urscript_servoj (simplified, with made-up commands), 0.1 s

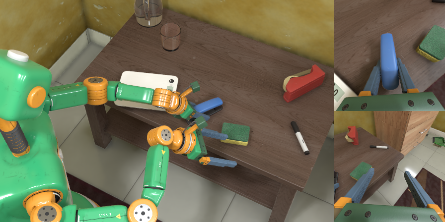R joints 80 17 -69 85 26 -85 -113, 576 -86 538, 81 -11 -57, -14 -99 -1, 80. L joints 70 15 -64 57 -148 69 52, 596 144 414, 63 12 -77, 19 -98 0, 34. Torso joints 286. Camera 213 -711 1683, 17 57 -80, 94 -33 -3
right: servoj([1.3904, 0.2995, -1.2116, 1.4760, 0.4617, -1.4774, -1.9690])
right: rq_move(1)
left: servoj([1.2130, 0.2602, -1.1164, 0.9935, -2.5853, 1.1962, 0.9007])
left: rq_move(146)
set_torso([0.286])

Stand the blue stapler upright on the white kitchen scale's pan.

right: servoj([1.3906, 0.3006, -1.2113, 1.4793, 0.4617, -1.4793, -1.9681])
left: servoj([1.2307, 0.2681, -1.1101, 1.0137, -2.5738, 1.2248, 0.8945])
left: rq_move(255)
